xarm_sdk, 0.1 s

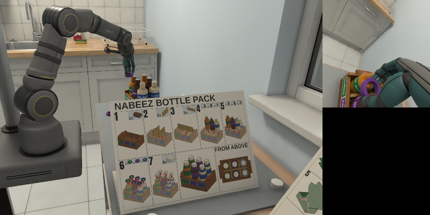R 414 378 196, -1 0 -100, 48 88 0, 35, tips 13 16 104, 18 63 105, 3 63 105. Base. Camera 219 -835 540, 26 88 -39, 96 -28 2
arm.set_servo_cartesian([414.4, 378.3, 196.4, -179.7, -0.4, 151.3])
arm.set_gripper_position(364)
arm.move_thumb(12.7, 15.6, 104.4)
arm.move_index(18.5, 62.6, 105.1)
arm.move_middle(2.8, 62.9, 104.9)
base.move(0.0, 0.0, 0.0)

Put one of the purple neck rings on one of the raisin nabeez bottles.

arm.set_servo_cartesian([450.2, 367.3, 202.0, -179.7, -0.4, 146.0])
arm.set_gripper_position(212)
arm.move_thumb(13.8, 33.7, 100.2)
arm.move_index(17.7, 50.4, 102.3)
arm.move_middle(3.2, 55.6, 103.1)
